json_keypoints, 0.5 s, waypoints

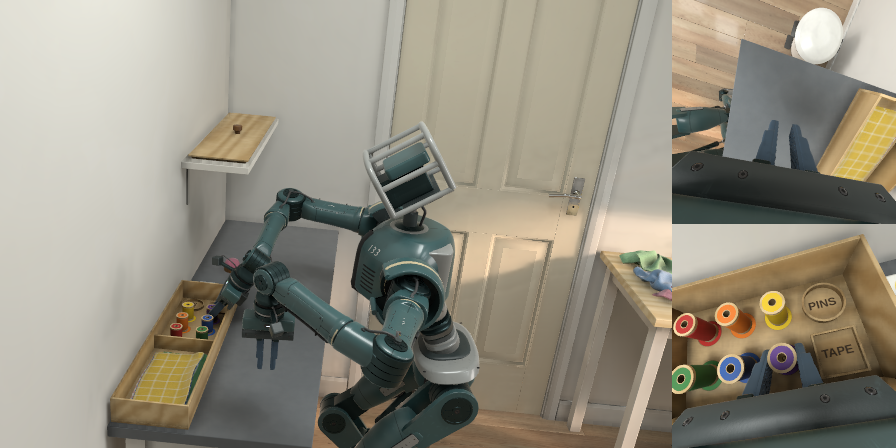R 546 -19 810, 57 -5 -82, -8 -100 0, 31. L 369 366 914, 0 1 -100, 100 1 0, 17. Base. Camera 314 1636 1752, -5 -93 -36, -100 2 9
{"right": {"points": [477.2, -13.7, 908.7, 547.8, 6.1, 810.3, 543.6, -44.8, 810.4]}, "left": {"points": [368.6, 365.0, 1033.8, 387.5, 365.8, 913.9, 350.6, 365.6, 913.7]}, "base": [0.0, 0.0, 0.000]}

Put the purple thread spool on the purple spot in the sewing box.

{"right": {"points": [477.1, -13.8, 909.0, 548.2, 12.0, 810.6, 543.1, -50.8, 810.6]}}
